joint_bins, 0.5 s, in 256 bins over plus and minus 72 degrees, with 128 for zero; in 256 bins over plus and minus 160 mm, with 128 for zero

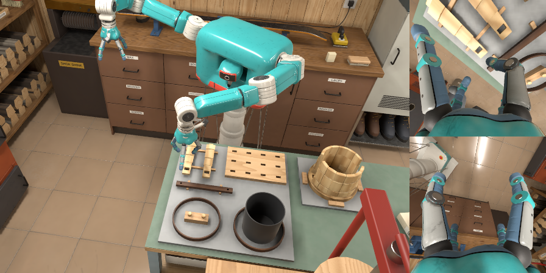R joints 97 85 -73 92 -71 104 -60, 440 -423 291, -1 -1 -100, -1 -100 1, 126, tips 0 -73 123, 72 0 123, 0 72 123, -72 0 123. L joints 101 30 -96 50 -62 84 156, 584 143 146, -6 -4 -100, -50 87 0, 43, tips 0 28 123, 92 0 112, 0 -28 123, -92 0 112. Torso joints 464. Base. Camera 1259 716 1060, -59 -43 -69, -62 78 5

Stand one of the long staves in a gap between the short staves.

128 128 128 128 128 128 128 255 128 128 128 128 128 128 128 128 128 128 128 128 117 125 125 129 124 116 129 88 128 128 128 128 128 128 128 128 128 128 128 128 128 129 128 128
